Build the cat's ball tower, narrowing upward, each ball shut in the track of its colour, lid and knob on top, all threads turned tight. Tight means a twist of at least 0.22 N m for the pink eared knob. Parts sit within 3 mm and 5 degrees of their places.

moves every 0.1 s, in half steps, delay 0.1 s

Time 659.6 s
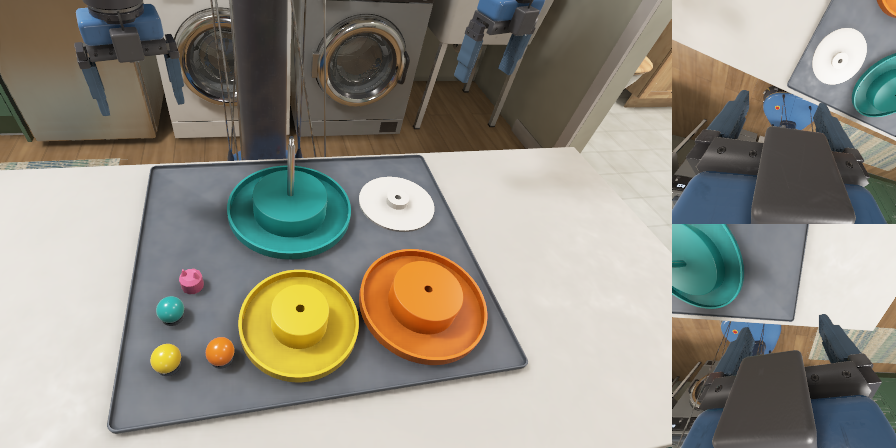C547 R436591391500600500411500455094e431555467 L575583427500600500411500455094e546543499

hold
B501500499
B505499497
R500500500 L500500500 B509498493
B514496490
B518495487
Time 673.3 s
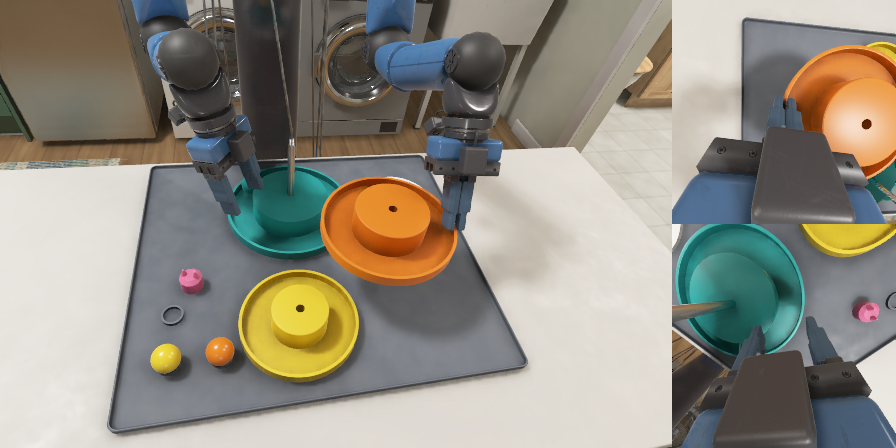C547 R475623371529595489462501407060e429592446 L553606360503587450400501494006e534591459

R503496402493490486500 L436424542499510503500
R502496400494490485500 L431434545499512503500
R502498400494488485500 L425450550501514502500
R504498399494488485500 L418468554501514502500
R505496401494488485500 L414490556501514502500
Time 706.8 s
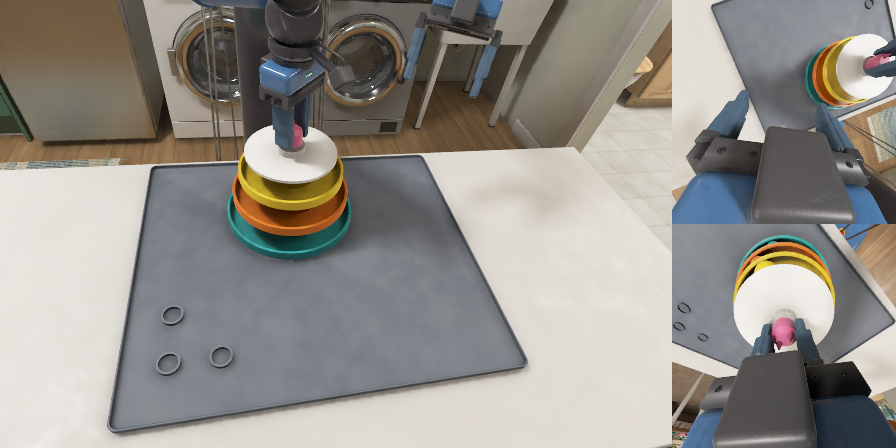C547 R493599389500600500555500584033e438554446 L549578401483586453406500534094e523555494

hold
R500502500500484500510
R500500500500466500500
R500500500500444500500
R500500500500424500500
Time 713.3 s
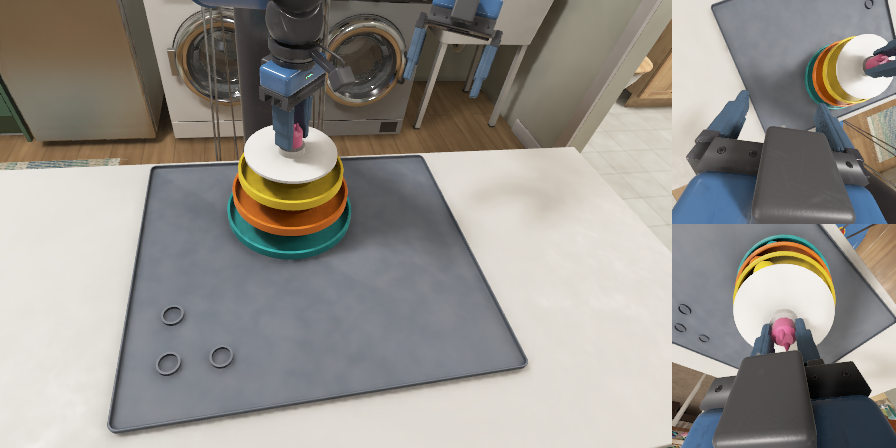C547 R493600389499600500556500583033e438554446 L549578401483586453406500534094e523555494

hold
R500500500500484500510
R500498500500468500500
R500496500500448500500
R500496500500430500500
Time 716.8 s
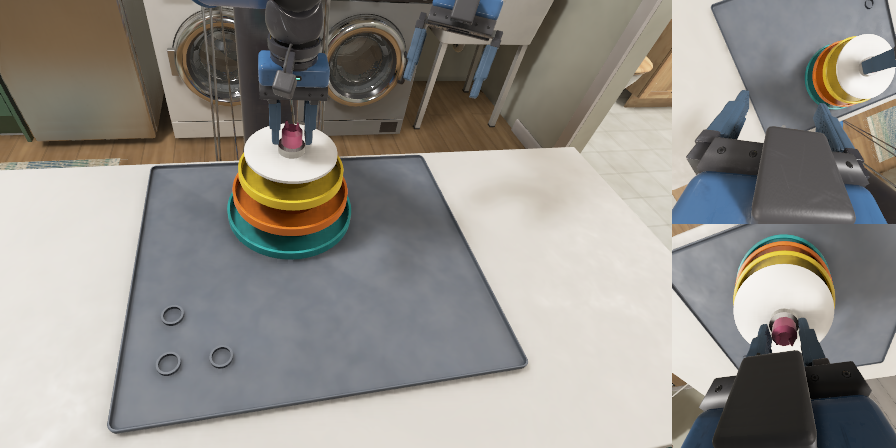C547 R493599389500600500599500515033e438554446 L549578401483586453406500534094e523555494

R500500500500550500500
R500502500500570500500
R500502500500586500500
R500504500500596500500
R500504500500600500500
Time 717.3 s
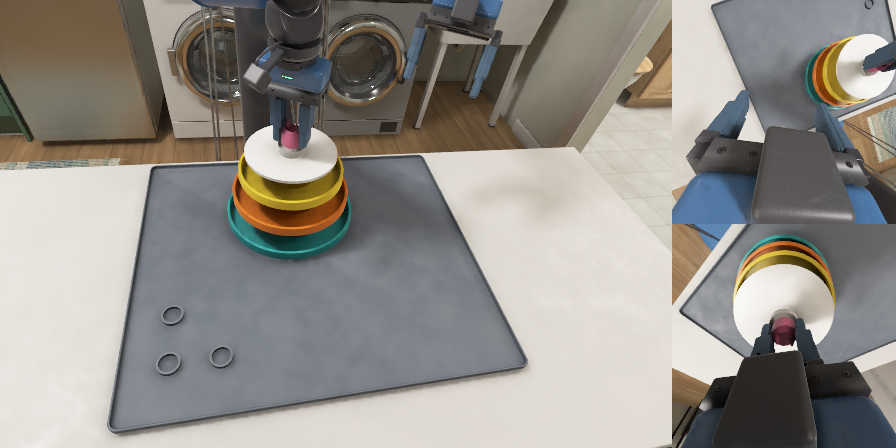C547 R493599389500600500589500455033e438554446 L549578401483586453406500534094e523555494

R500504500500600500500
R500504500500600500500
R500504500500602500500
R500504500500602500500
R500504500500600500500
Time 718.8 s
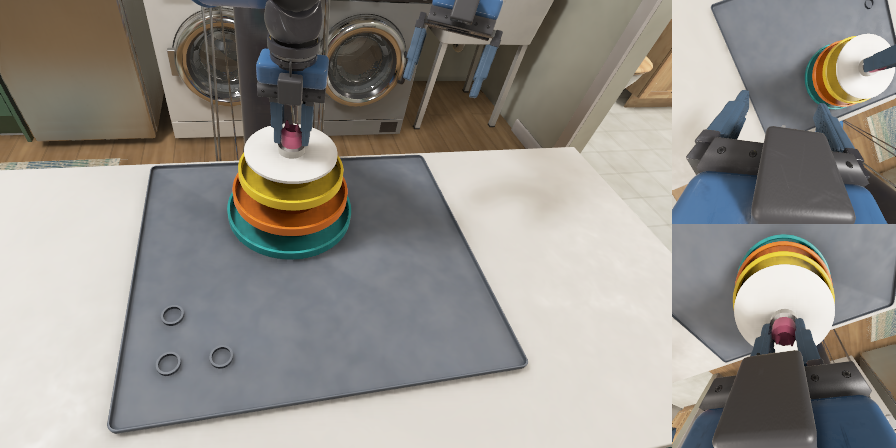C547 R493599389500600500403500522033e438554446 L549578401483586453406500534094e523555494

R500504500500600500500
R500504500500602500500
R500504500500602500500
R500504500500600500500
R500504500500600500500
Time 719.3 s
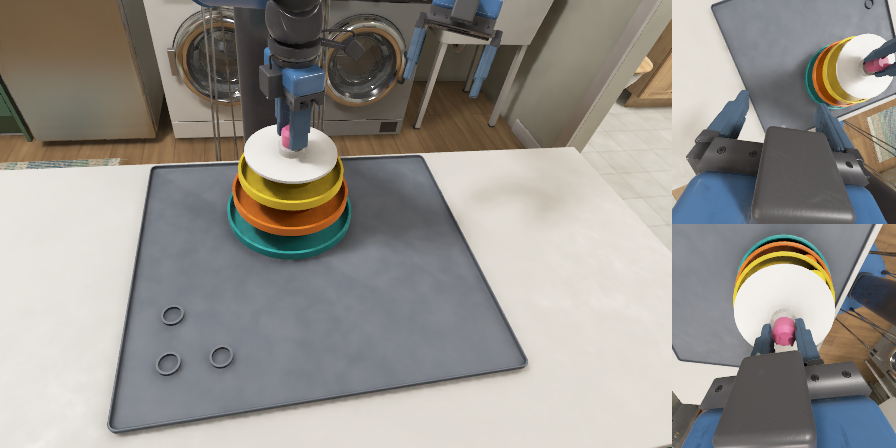C547 R493599389500600500464500593033e438554446 L549578401483586453406500534094e523555494

R500504500500600500500
R500504500500590500500
R500504500500578500500
R500504500500558500500
R500504500500540500500
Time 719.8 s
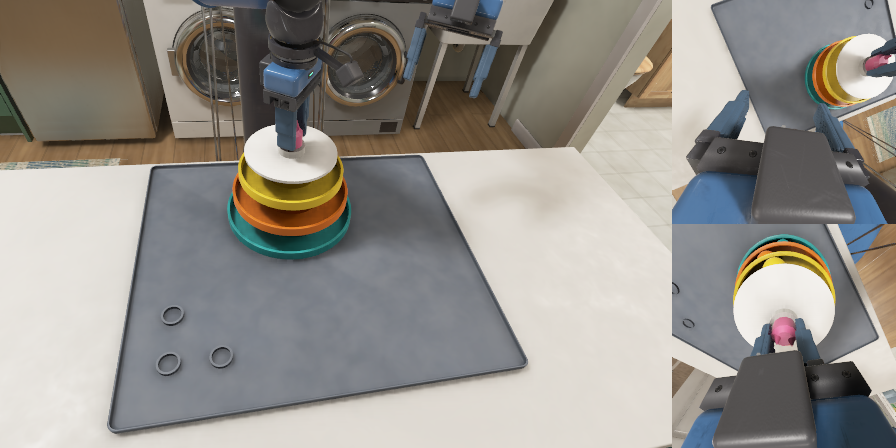C547 R493599389500600500545500589033e438554446 L549578401483586453406500534094e523555494

R500504500500520500500
R500504500500506500500
hold
hold
R500500500500484500510
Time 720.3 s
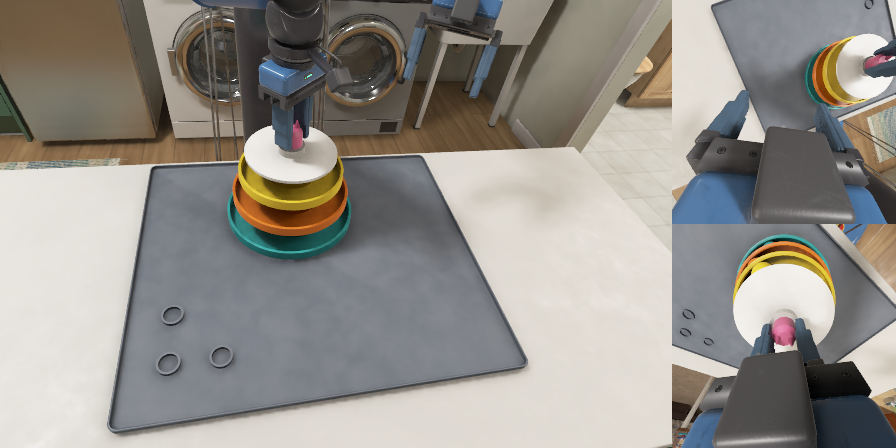C547 R493599389500600500557500582033e438554446 L549578401483586453406500534094e523555494

R500498500500468500500
R500498500500448500500
R500498500500430500500
R498498501500414500500
R498498501500404500500
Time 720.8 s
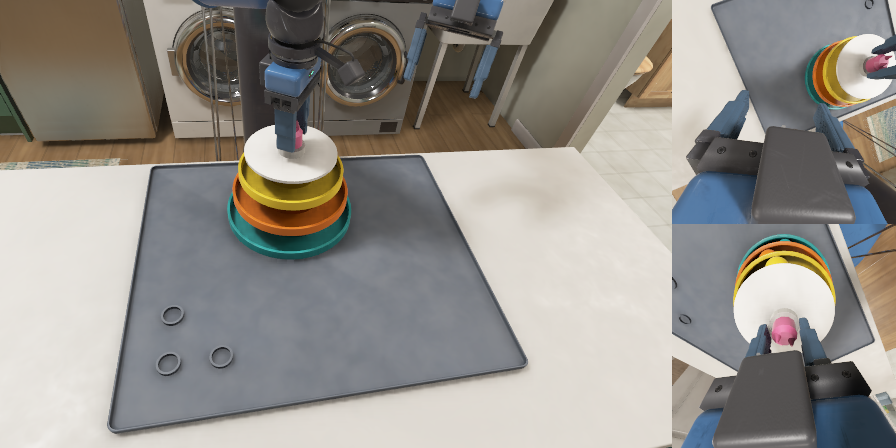C547 R493599389500600500514500599043e438554446 L549578401483586453406500534094e523555494

R500500500500400500500
R500500500500400500500
R500500500501400502500
R500500500501400502500
R501500502500398500500
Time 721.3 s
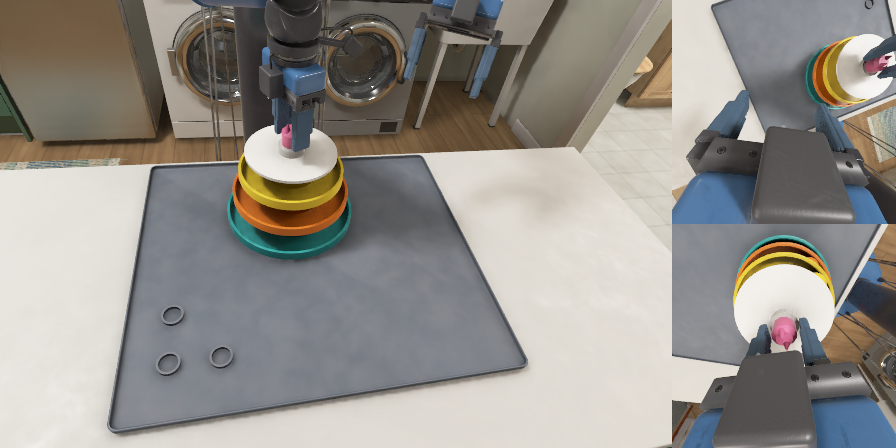C547 R493599389499600500427500568043e438554446 L549578401483586453406500534094e523555494

R501500502500400500500
R500500500500400500500
R500498500500400500500
R500500500500398500500
R500500500500398500500
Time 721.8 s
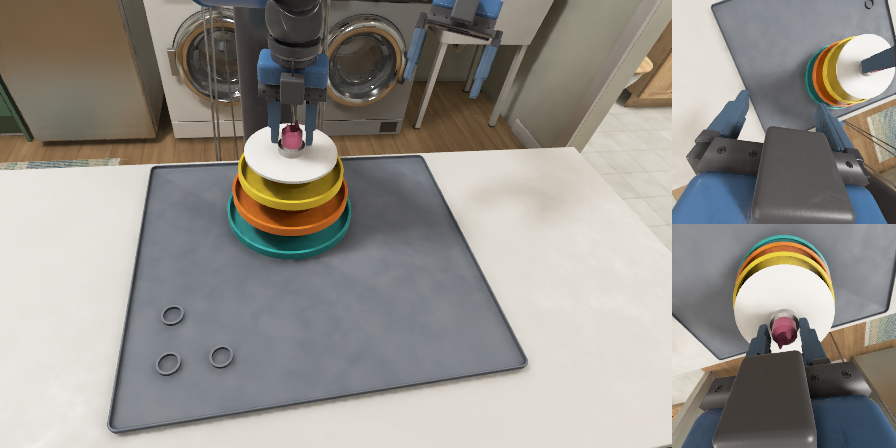C547 R493599389500600499402500478043e438554446 L549578401483586453406500534094e523555494

R500500500500400500500
R498500501500400500500
R498500501501400502500
R500498500501398502500
R502498499500398500500
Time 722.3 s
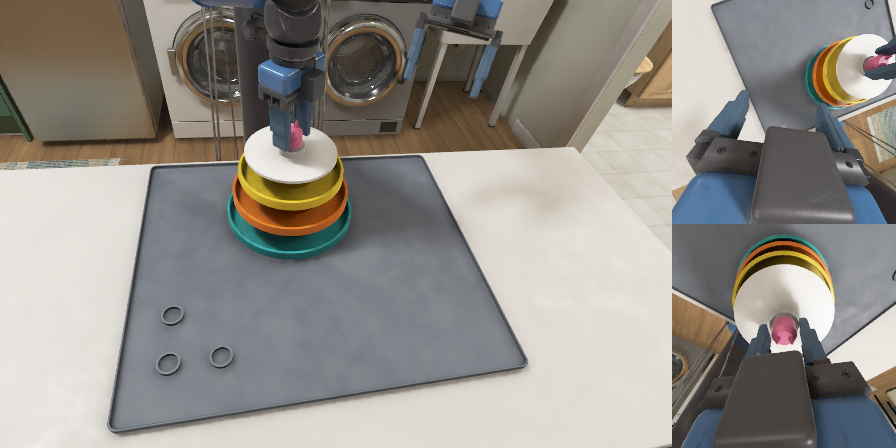C547 R493599389500600500463500407043e438554446 L549578401483586453406500534094e523555494

R500500500500400500500
R500500500500400500500
R500500500500400500500
R500500500500398500500
R500500500500398500500
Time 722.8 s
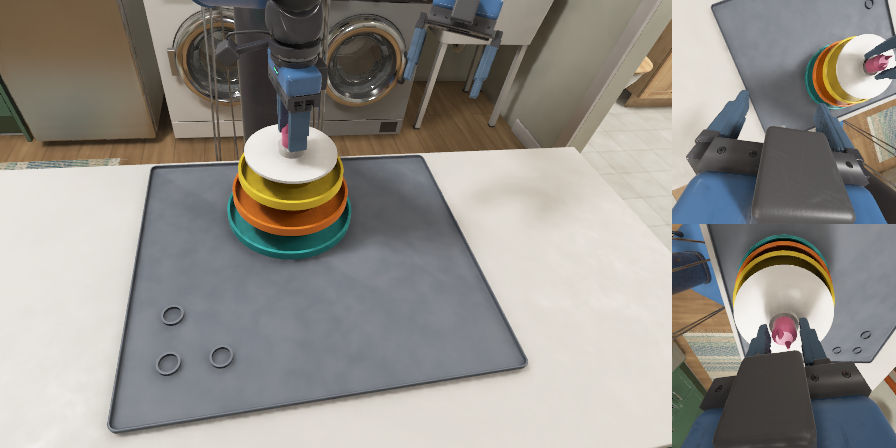C547 R493599389500600500556500417043e438554446 L549578401483586453406500534094e523555494

R500498500500400500500
R500498500500402500500
R500500500500410500500
R500500500500422500460
R500500500500442500460
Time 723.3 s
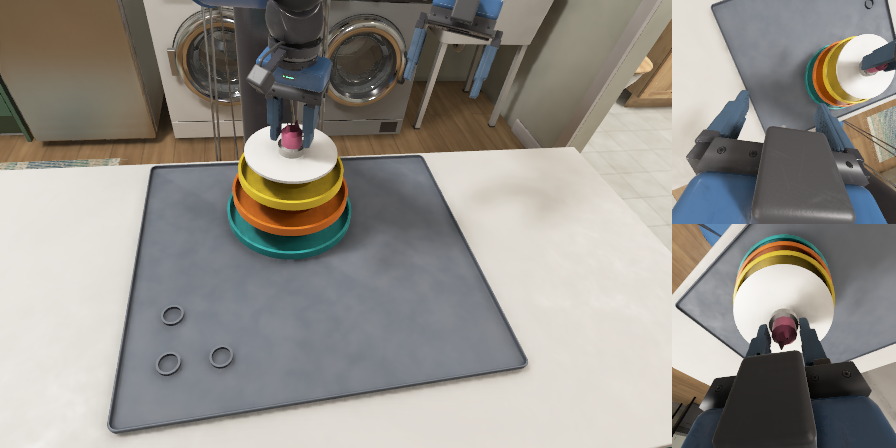C547 R493599389499600500600501493043e439554446 L549578401483586453406500534094e523555494

R498500501500462500460
R498500501500494500463
R501500502500524500500
R501500502499550498500
R501502502499570498500
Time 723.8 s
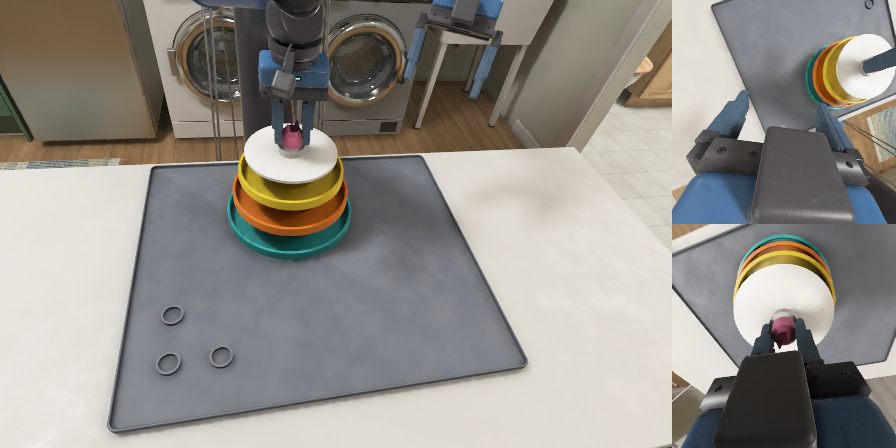C547 R493599389499600500600501502033e438554446 L549578401483586453406500534094e523555494

R501502502500586500500
R500502500502596499500
R500504500500600500500
R500504500500602500500
R501504502500602500500
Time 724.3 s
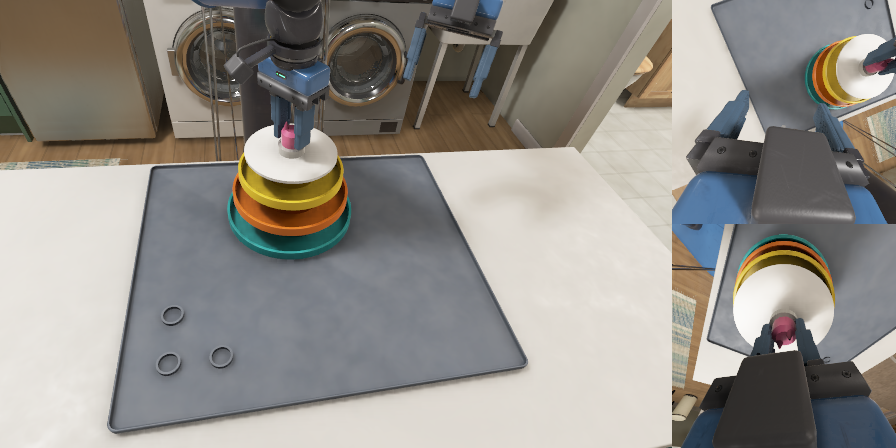C547 R493599389500600500567500425033e438554446 L549578401483586453406500534094e522555494

R501504502500602500500
R500504500500602500500
R500504500500602500500
R500504500500602500500
R500504500500602500500
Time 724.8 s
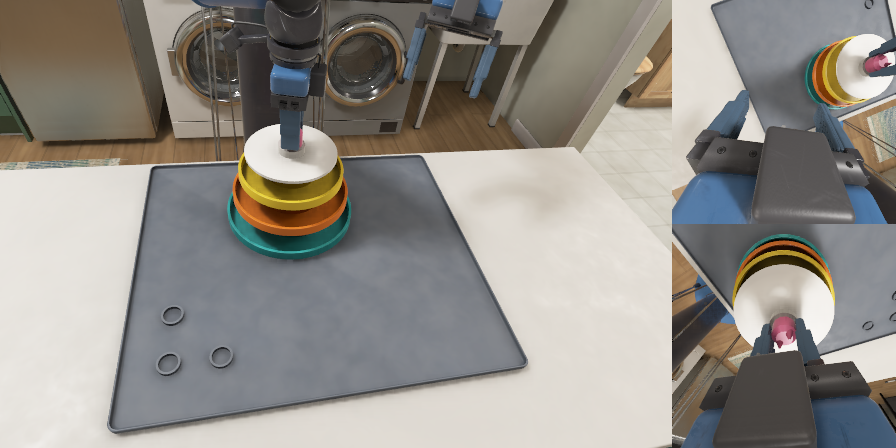C547 R493599389500600500476500403033e438554446 L549578401483586453406500534094e522555494

R500504500500602500500
R500504500500602500500
R500504500500600500500
R500504500500602500500
R500504500500602500500
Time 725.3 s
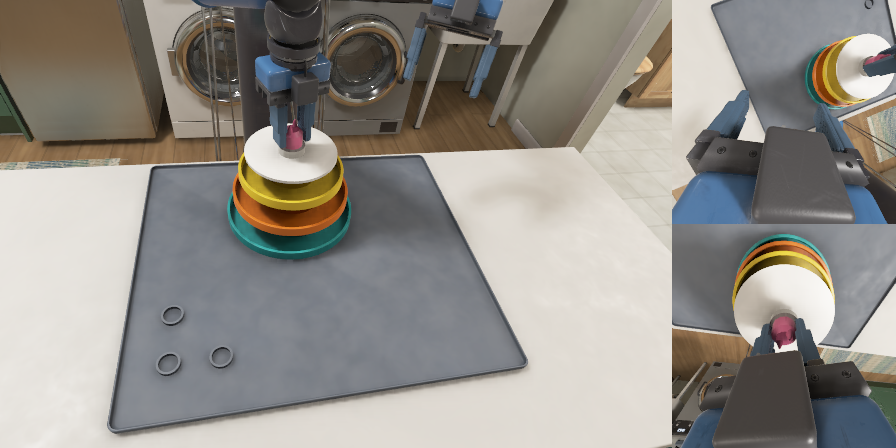C547 R493599389500600500406500465033e438554446 L549578401483586453406500534094e523555494

R500504500500600500500
R500504500500602500500
R500504500500602500500
R500504500500602500500
R500504500500602500500
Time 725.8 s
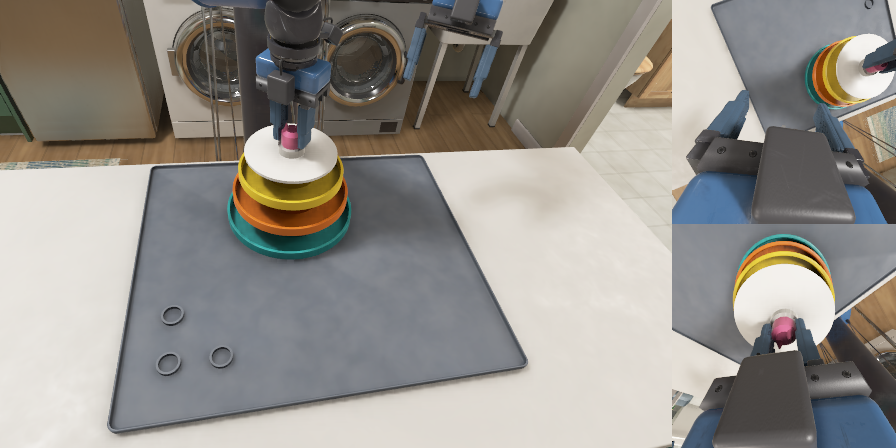C547 R493599389500600500418500557033e438554446 L549578401483586453406500534094e523555494

R500504500500602500500
R500504500500602500500
R498504501500602500500
R498504501500600500500
R498504501500590500500
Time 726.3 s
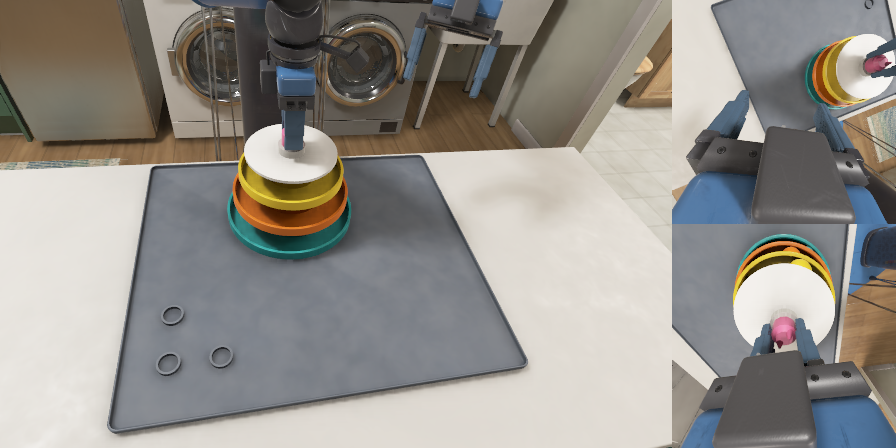C547 R493599389500600500501500600033e438554446 L549578401483586453406500534094e523555494

R498504501500578500500
R498504501500560500500
R498502501500540500500
R498502501500522500500
hold
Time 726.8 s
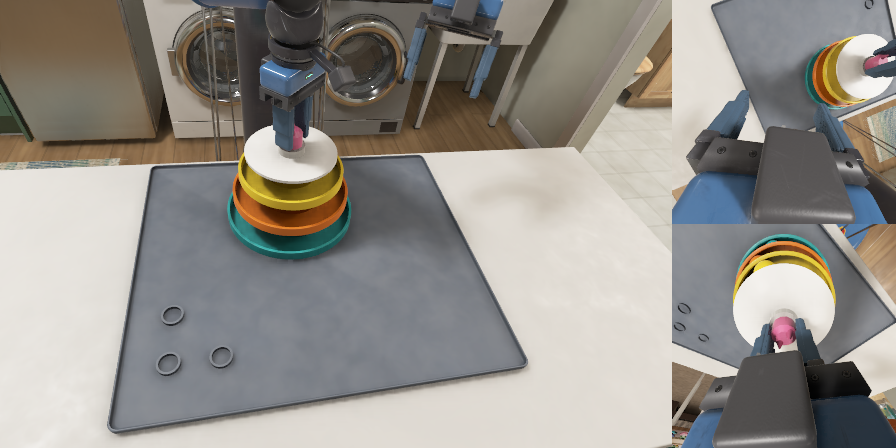C547 R493600389500600500555500583033e438554446 L549578401483586453406500534094e523555494

hold
R498500501500484500510
R498498501502468499500
R498498501502448499500
R500498500500430500500
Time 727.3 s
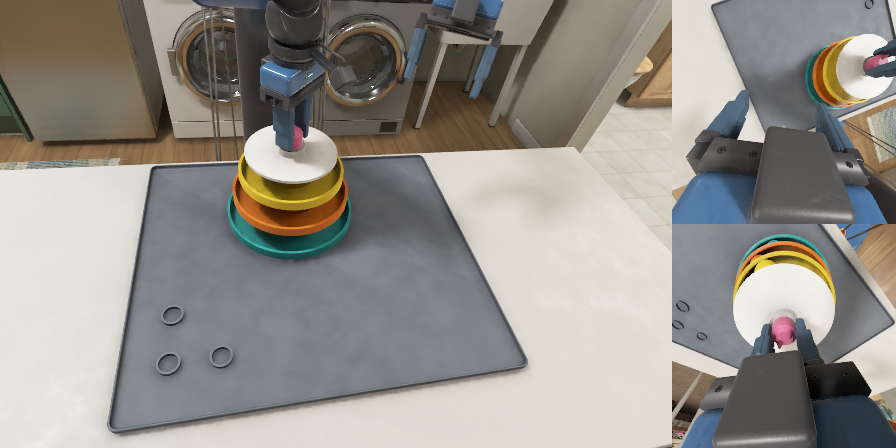C547 R493599389500600500542500591034e438554446 L549578401483586453406500534094e523555494

R500498500500414500500
R500498500500404500500
R500498500500402500500
R500500500500400500500
R500500500500400500500
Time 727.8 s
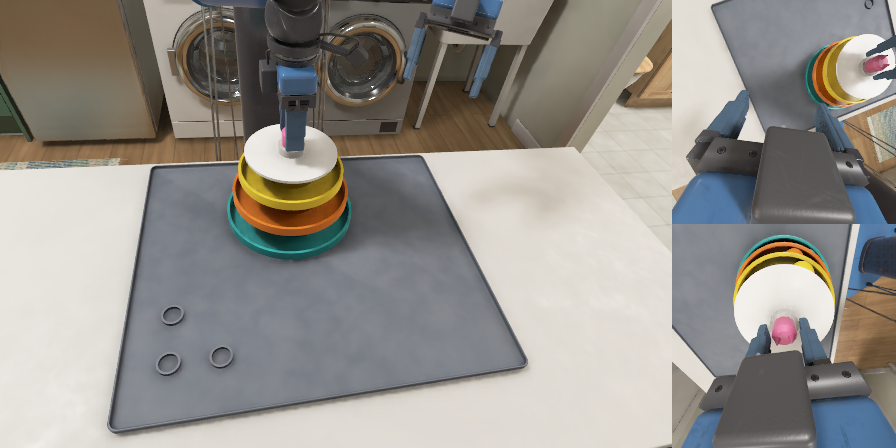C547 R493599389500600500458500591043e438554446 L549578401483586453406500534094e522555494

R500500500500400500500
R500500500500398500500
R500500500500398500500
R500500500500400500500
R500500500500400500500
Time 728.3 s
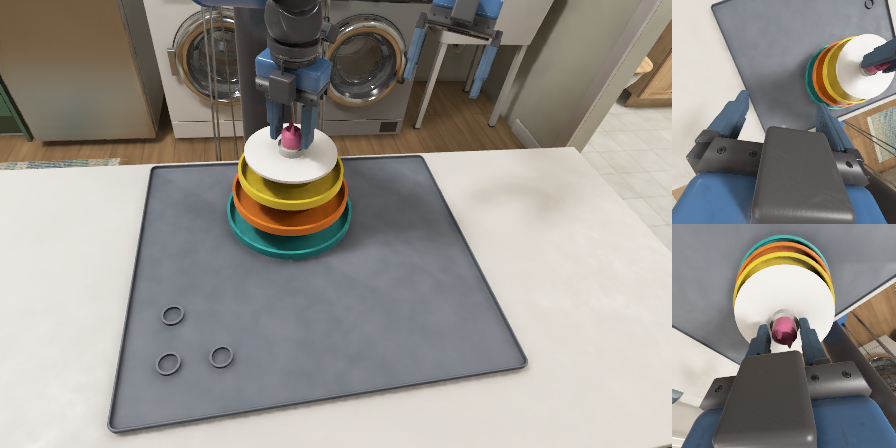C547 R493599389500600500401500516043e438554446 L549578401483586453406500534094e523555494

R501500502500400500500
R501500502500400500500
R498498501500400500500
R498498501500398500500
R500500500498398501500
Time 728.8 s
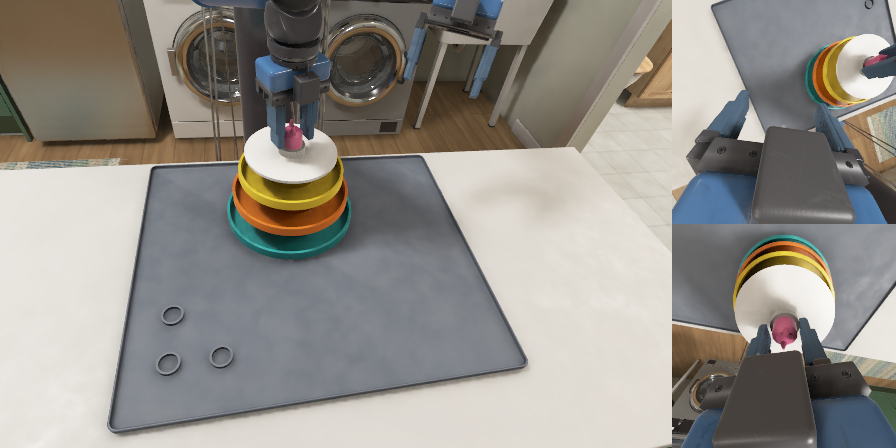C547 R493599389501600500431501428043e438554446 L549578401483586453406500534094e523555494

R500500500498398501500
R500500500500400500500
R500500500500400500500
R500500500500400500500
R500500500500400500500
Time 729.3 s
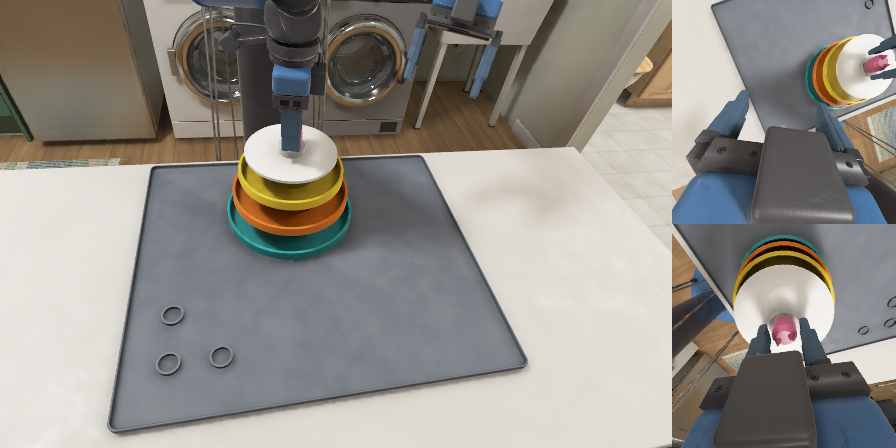C547 R493599389501600500520500402043e438554446 L549578401483586453406500534094e523555494

R500498500500400500500
R500498500500398500500
R500500500500398500500
R500500500500402500500
R500500500500410500500
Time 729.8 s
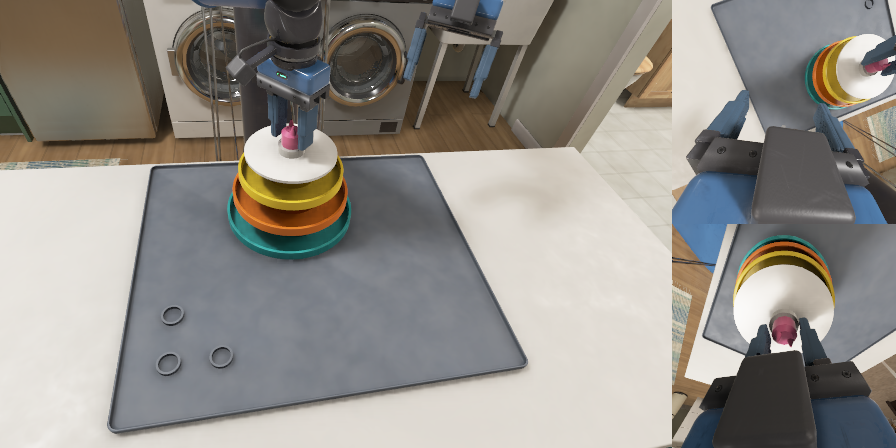C547 R493599389500600501592500461043e438554446 L549578401483586453406500534094e523555494

R500500500500422500460
R500498500500442500460
R500498500499464498460
R500500500499494498500
R498500501500524500462
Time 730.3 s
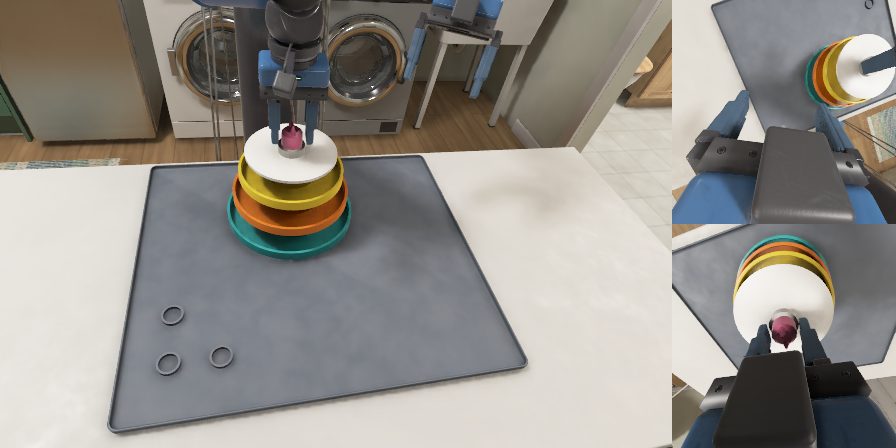C547 R493599389500600500599500515034e438554446 L549578401483586453406500534094e523555494

R500502500500552500500
R500502500500572500500
R500502500500588500500
R500504500500600500500
R500504500500604500500
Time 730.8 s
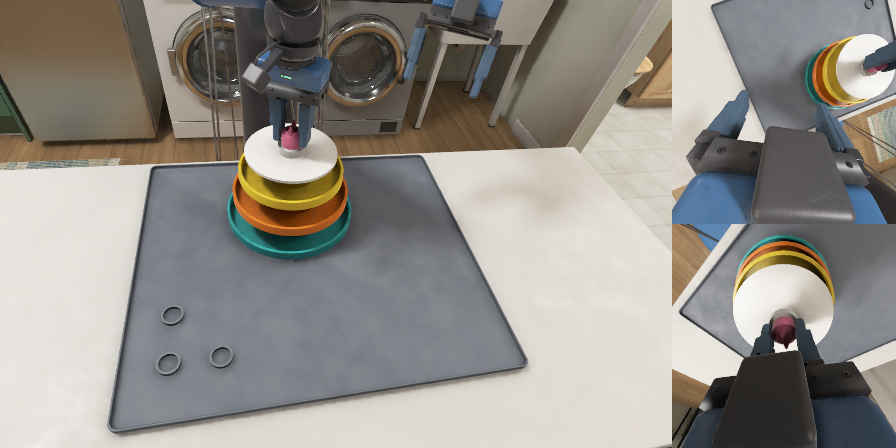C547 R493599389500600500589500454033e438554446 L549578401483586453406500534094e523555494

R500506500500604500500
R500506500500604500500
R500508500500604500500
R500508500500604500500
R500508500500604500500
